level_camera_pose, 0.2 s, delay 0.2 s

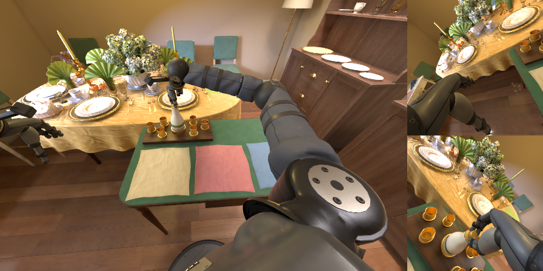R -141 356 574, -1 100 5, -40 -5 91, 12, tips 15 32 124, 23 61 125, 5 59 125, -10 43 56, -22 42 51. L -489 333 286, 0 100 0, 39 0 -92, 96, tips 15 12 123, 21 -106 124, 4 -106 125, -13 -107 122, -28 -104 102. Base. Head -38 45. Camera 1357, 0 71 71, 100 0 0
R465589393499600505460495591012t500500500i500500500m500500500r500500500l500500500 L378583322500600500539500408096t500500500i500500500m500500500r500500500l500500500 B500500500 E500500

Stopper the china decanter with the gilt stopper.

R465590393499600505460495591000t503530488i497482493m500488494l501500500
